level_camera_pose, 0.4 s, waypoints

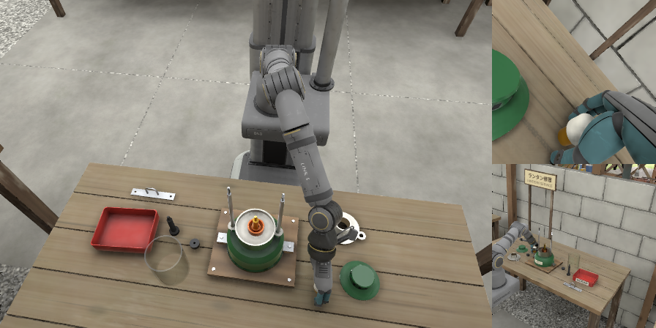R 172 856 244, 0 100 0, -9 0 -100, 44, tips 13 11 105, 17 67 105, 3 68 105. Base. Camera 868, -2 80 60, 100 2 0
R543714311500600500491500400044t500500500i500500500m500500500 B500500500

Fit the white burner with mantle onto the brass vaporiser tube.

R543714311500600500491500400030t500507500i500492500m500491500
